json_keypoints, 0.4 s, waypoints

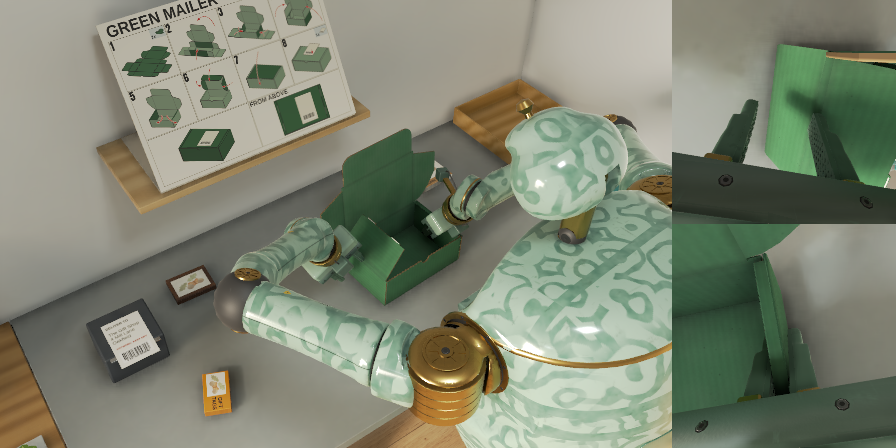R 540 -209 789, 53 0 -85, 1 -100 0, 9. L 536 34 837, 11 -54 -83, -9 -84 53, 48. Base. Camera -270 685 1982, 56 -43 -70, -62 -78 -2
{"right": {"points": [475.8, -209.3, 890.0, 539.7, -194.7, 788.5, 539.9, -224.0, 788.6]}, "left": {"points": [522.3, 98.5, 936.7, 532.5, 5.2, 854.6, 538.6, 62.5, 818.4]}, "base": [0.0, 0.0, 0.000]}

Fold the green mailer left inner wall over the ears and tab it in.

{"right": {"points": [475.8, -211.2, 889.6, 539.8, -198.6, 788.0, 539.9, -225.2, 788.3]}, "left": {"points": [517.0, 62.2, 945.1, 536.3, -25.4, 856.9, 544.9, 42.0, 824.1]}}
